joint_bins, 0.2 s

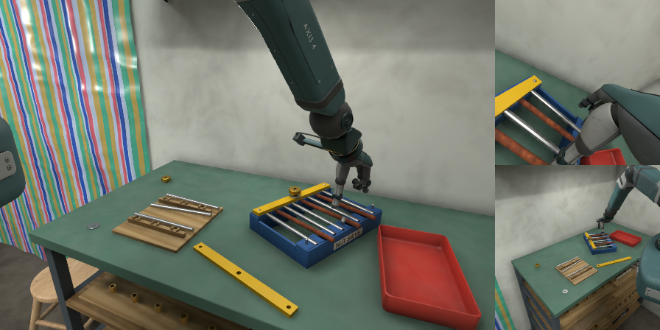R joints 48 69 73 -2 1, 539 -516 76, 4 -4 -100, 66 -75 5, 68, tips 15 -10 124, 16 103 125, 6 43 78. Torso joints 765. Base. Camera -112 -331 393, 93 8 -36, 9 -100 0

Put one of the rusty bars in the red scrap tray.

128 128 128 128 128 190 128 128 128 128 128 128 128 129 127 128 128 128 128
